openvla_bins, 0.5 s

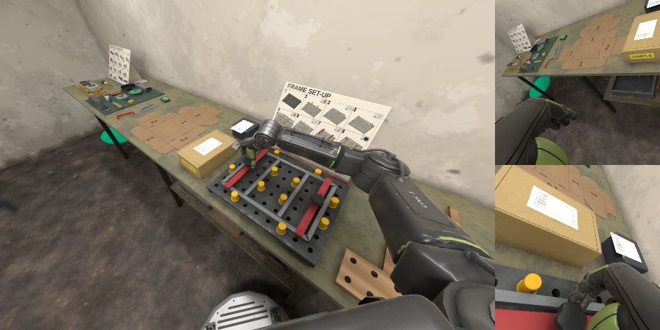R 5 -19 697, 0 71 71, -45 -63 63, 43, tips 15 11 125, 24 70 126, 6 70 126, -10 40 66, -21 39 60. L -472 66 236, 0 71 71, 18 70 -70, 96, tips 15 12 123, 21 -106 124, 4 -106 125, -13 -107 122, -28 -104 102. Base. Head -10 45. Camera 1393, 0 -71 -71

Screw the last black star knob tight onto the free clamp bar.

128 128 127 128 62 64 49 130 163 118 126 119 124 127 119 123 128 128 124 128 129 125 128 128 128 128 128 128 255 128 128 128 128 128 128 128 128 128 128 128 128 128 128 128 128 128 128 128 128
